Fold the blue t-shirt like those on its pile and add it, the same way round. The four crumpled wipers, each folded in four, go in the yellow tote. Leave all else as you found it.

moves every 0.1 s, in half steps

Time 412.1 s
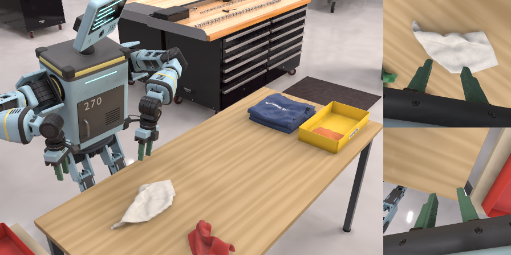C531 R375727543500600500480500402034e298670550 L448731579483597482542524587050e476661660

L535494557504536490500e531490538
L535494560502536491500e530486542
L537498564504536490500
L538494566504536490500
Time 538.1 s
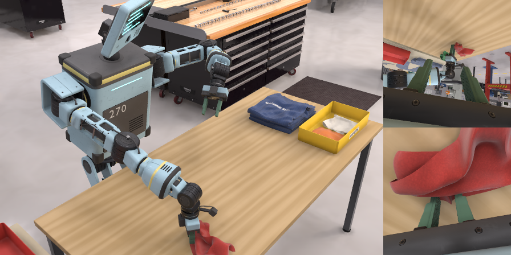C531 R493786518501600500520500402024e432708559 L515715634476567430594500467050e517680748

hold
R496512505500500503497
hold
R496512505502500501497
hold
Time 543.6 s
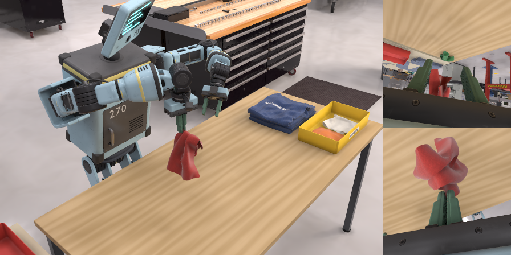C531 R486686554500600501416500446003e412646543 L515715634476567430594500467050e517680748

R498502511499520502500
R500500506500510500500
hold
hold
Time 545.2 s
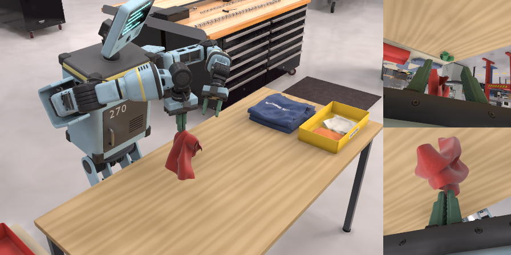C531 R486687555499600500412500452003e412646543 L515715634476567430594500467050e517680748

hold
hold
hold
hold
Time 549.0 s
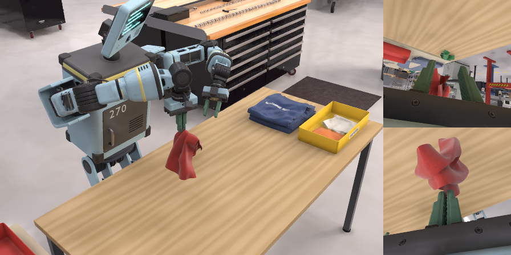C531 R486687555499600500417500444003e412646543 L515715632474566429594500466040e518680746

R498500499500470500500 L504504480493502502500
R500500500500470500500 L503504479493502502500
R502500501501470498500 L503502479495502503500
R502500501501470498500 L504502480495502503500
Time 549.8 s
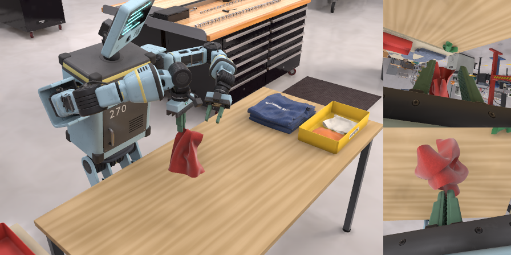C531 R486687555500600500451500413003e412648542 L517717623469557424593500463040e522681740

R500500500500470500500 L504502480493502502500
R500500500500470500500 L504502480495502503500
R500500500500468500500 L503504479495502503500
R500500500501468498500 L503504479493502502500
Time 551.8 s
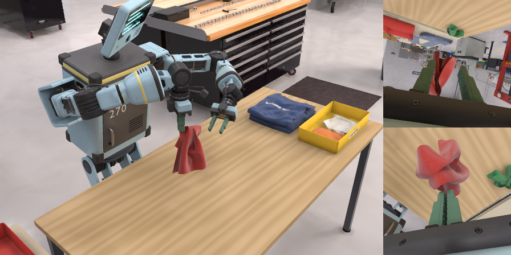C531 R486687555500600499532499405003e413651541 L519719607461541417590500457040e527689726

hold
hold
hold
hold
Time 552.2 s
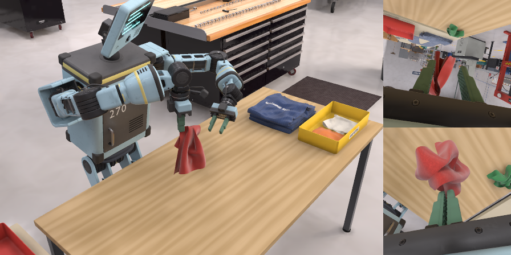C531 R486687555500600499532499405003e413651541 L519719607461541417590500457040e527689726

hold
hold
hold
hold
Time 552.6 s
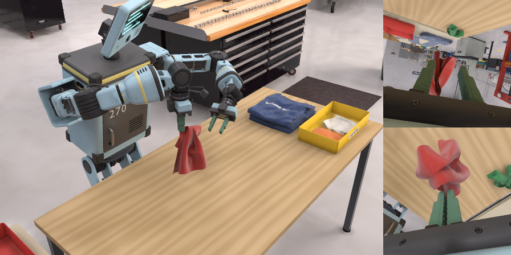C531 R486687555500600499532499405003e413651541 L519719607461541417590500457040e527689726

hold
hold
hold
hold
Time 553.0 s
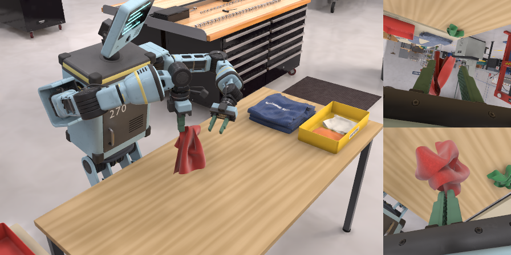C531 R486687555500600499532499405003e413651541 L519719607461541417590500457040e527689726

hold
hold
hold
hold
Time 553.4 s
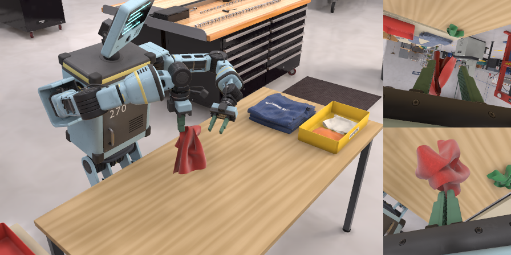C531 R486687555500600499532499405003e413651541 L519719607461541417590500457040e527689726

hold
hold
hold
hold
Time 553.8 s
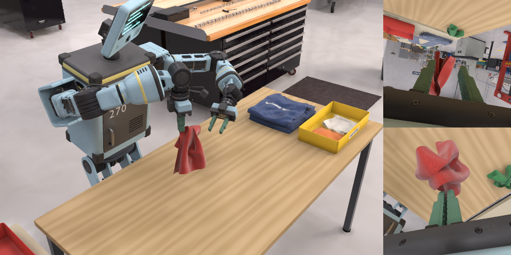C531 R486687555500600499532499405003e413651541 L519719607461541417590500457040e527689726

hold
hold
hold
hold
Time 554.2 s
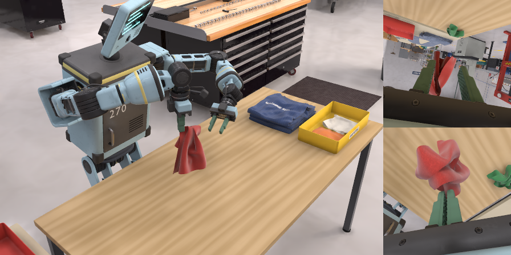C531 R486687555500600499532499405003e413651541 L519719607461541417590500457040e527689726

hold
hold
L493502486496496502496
L485504471489490504500
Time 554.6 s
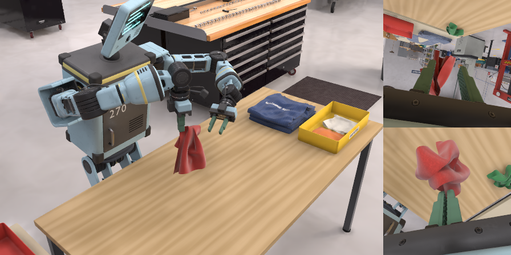C531 R486686555500600499532499405003e413651541 L519720605462538416591500459036e527689726

L477506456482484505500
L473504446478478507500
L472504441475476507500
L474504442475478507500
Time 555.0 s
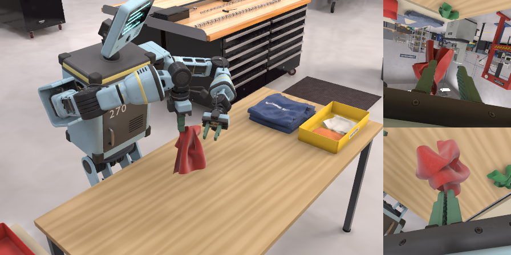C531 R486687555500600499532499405003e413651541 L513721593474522406596499474036e528695721

L477506445479480506500
L481504449483480504500
L483504450485482502500
L483504453485484502500
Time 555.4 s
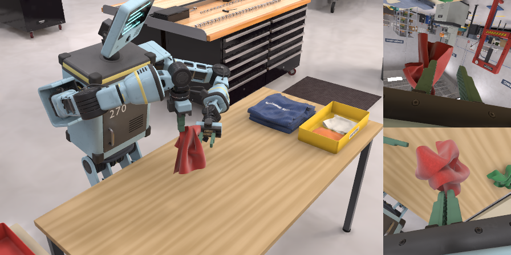C531 R486686555500600499532499405003e413651541 L509722582487510401599499487036e529702711

L488502460487486502500
L492502469490488502500
hold
L498500496
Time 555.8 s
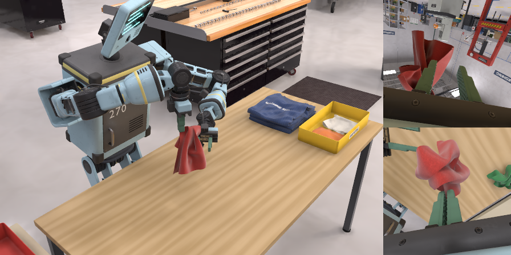C531 R486687555500600499532499405003e413651541 L507722577494504400600500494036e528707704

hold
hold
L499502492
L499502480
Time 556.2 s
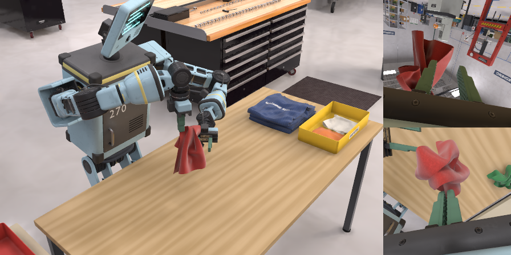C531 R486687555500600499532499405003e413651541 L507722576494504400600500494036e528707704

L498502469
L497502460
L497500458
L497500458
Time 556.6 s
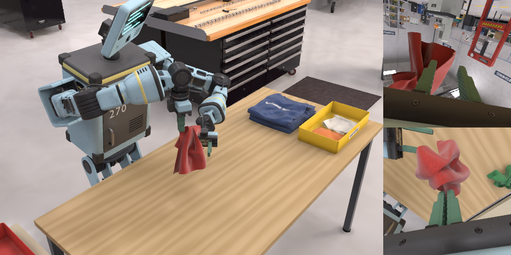C531 R486687555500600499532499405003e413651541 L507723567494504400600500494036e528708696

L496502459
L496502459
L498500466
L499500477
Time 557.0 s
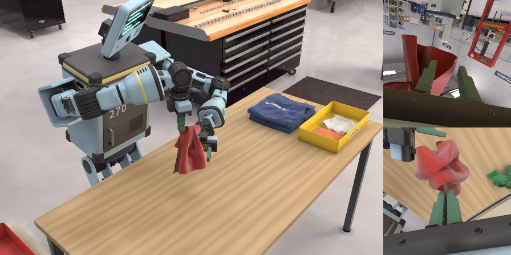C531 R486687555500600499532499405003e413651541 L506723559494504400600500494036e527708688

L499500489
hold
hold
hold
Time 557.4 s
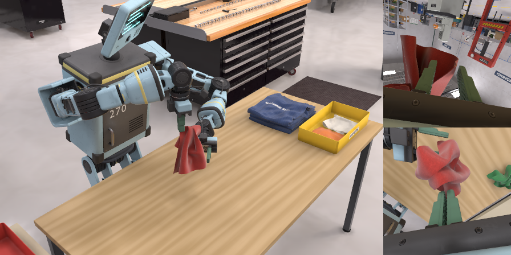C531 R486687555500600499532499405003e413651541 L506723558494504400600500494036e527709686

hold
hold
L500500500498500499464
hold
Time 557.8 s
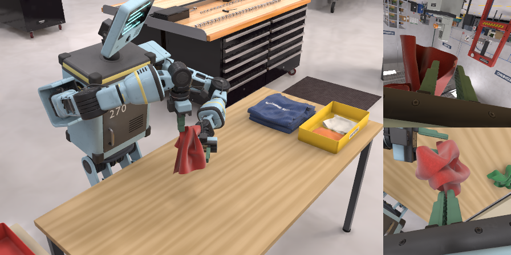C531 R486687555500600499532499405003e413651541 L506723558494503400600500494020e527709686

hold
hold
hold
hold
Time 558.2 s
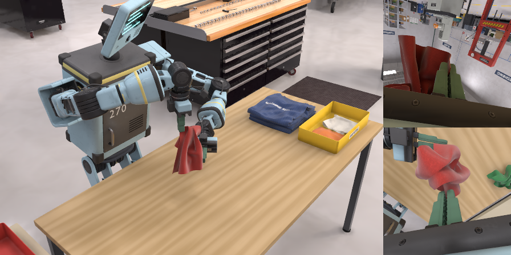C531 R486687555500600499532499405003e413651541 L506723558494503400600500494002e527709686

hold
hold
hold
hold
hold
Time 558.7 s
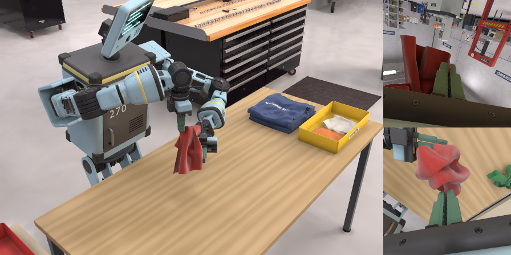C531 R486687555500600499532499405003e413651541 L506723558494503400600500494002e527709686

hold
hold
hold
L508498509507504501500
L517498520514506499500
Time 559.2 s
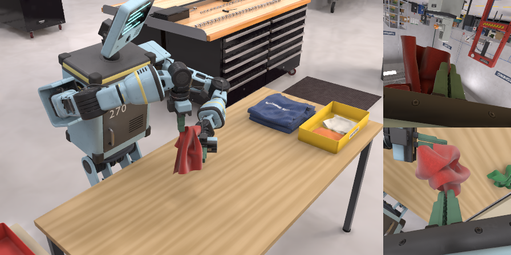C531 R486687555500600499532499405003e413651541 L506723559492505400600500492002e527708687

L526492534522510496500
L530488542529516494500
L533480545534516495500
L533480545534516495500
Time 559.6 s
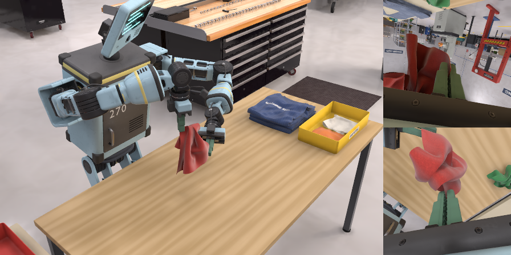C531 R486686555500600499532499405003e413651541 L512720567484524404599499483002e532686692

L530476542532514494500
L527476539532516494500
L524472537532516491500
L522470535532516488500e479410497
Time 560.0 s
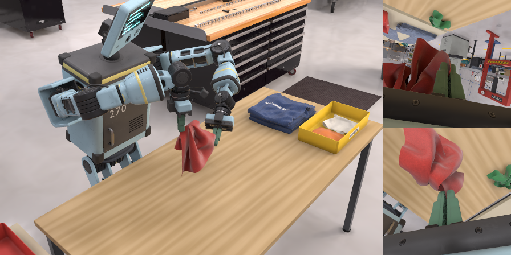C531 R486687555500600499532499405003e413651541 L518715576475546415596499472002e530662694

L519466536532514488500
L516466536532514488500
L513462533532516488500
L512462532531516490500e478454489
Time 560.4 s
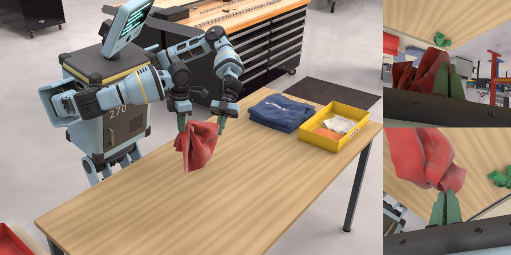C531 R486686555500600499532499405003e413651541 L521707584471566430592499461002e524646693

L509464529531516490500e482466487
L506464527530516487500e485474484
L504466522529514485500e485476481
L504464520529514483500e483476477
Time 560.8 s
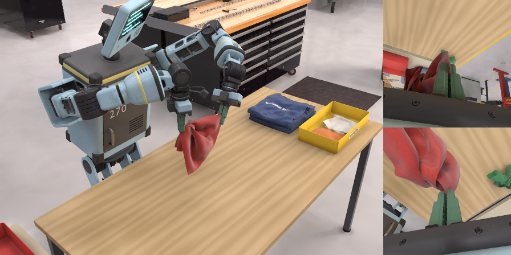C531 R486686555500600499532499405003e413650541 L523699590472581449587500451002e521640690

L501472520529514483500e486482474
L503468518527514481500e481476470
L503470518527512481500e479476466
L501470517527512481500e481482470
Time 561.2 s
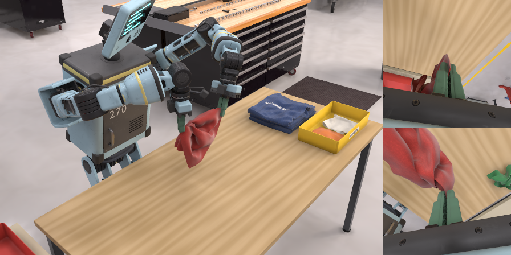C531 R486687555500600500532500405003e413651541 L524693594480593470582499442002e517635684

L501466517527514481500
L498472517527512481500
L498476511522510484500
L499480507515508489500
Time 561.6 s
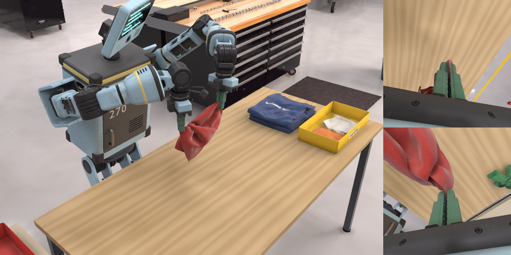C531 R486687555500600499532499405003e413651541 L524686597491599489576500435002e512630678

L500492506510504495500
hold
hold
hold
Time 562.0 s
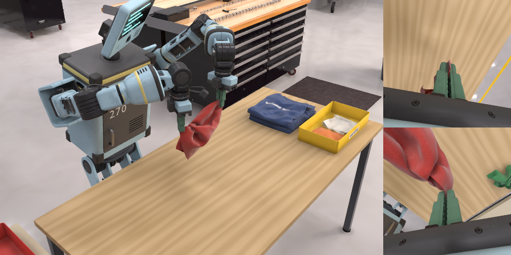C531 R486687555500600499532499405003e413651541 L524685598493599493575501434002e510629676

hold
hold
hold
hold
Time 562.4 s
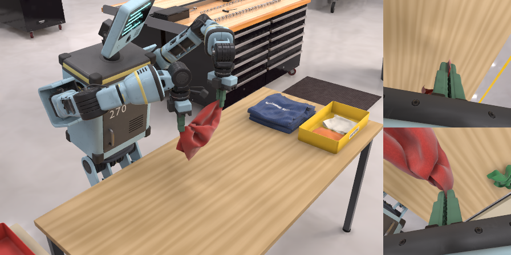C531 R486687555500600499532499405003e413651541 L524685598493599493575501434002e510630676

hold
hold
hold
hold
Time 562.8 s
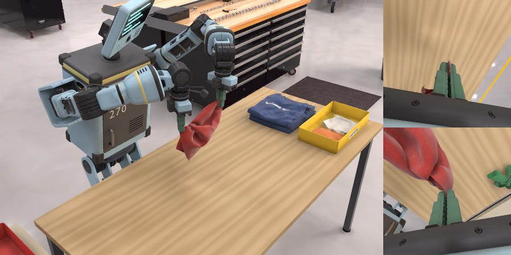C531 R486687555500600499532499405003e413651541 L524685598493599493575501434002e510630676

hold
R500500500500500500540
R500500500500500500540
R500500500500500500540
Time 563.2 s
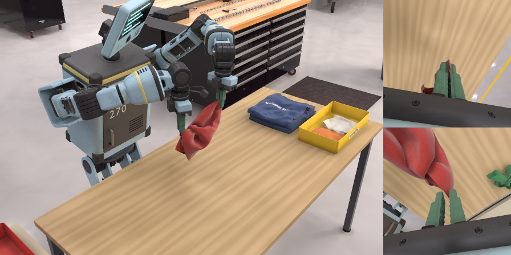C531 R486687555500600499532499405017e413651541 L524685598493599493575501434002e510630676

R500500500500500500533
hold
hold
hold
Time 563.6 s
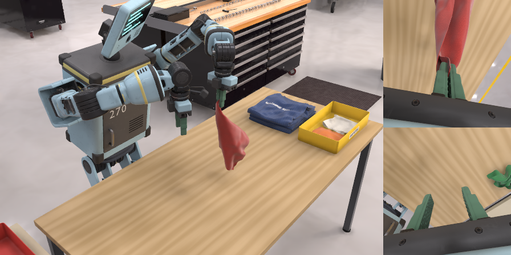C531 R486687555500600499532499405050e413651541 L524685598493599493575501434002e510630676

hold
hold
hold
hold
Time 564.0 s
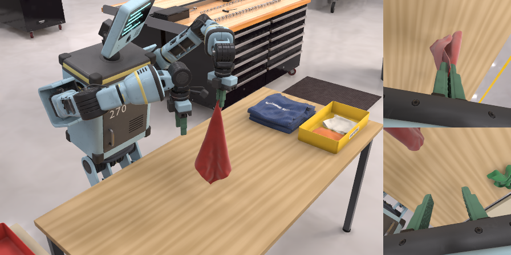C531 R486687555500600499532499405050e413651541 L524685598493599493575501434002e510630676

hold
hold
hold
R496506499504500493500
